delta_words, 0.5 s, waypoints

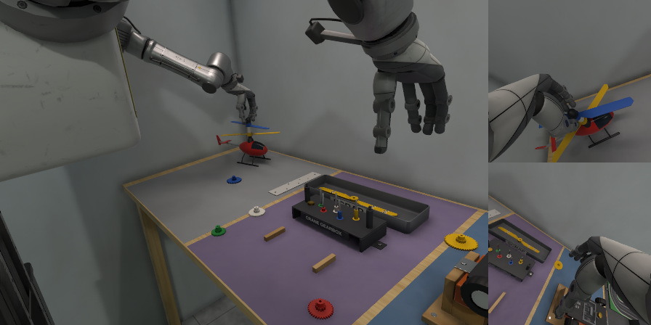R 226 150 464, 0 100 0, 83 0 56, 104, tips 9 -10 133, 25 112 135, 7 113 135, -11 113 131. L -15 248 1171, 0 100 -1, -61 -1 -79, 25, tips 15 -29 134, 26 -70 135, 6 -70 135, -11 -45 63. Base. Camera 424, -4 34 94, 99 12 0

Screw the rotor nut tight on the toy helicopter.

R right 1 tipaway 0 L right 2 away 1 tipaway 1 ccw 64 open 1t500498500i500498500m501498500r500502507 B500500500
